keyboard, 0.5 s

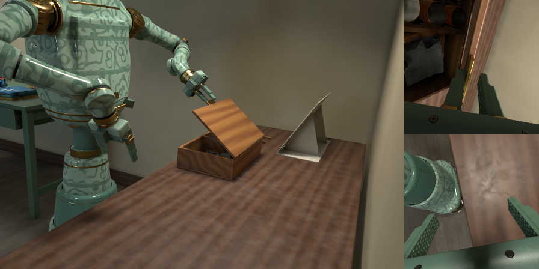R -227 359 992, 18 90 40, 89 3 -45, 101. L 52 260 1430, 72 60 -36, 54 -80 -26, 20. Base. Camera 516, 2 28 96, 100 -7 0

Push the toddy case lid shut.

L> a25 f41 w12 k3 l6 x1
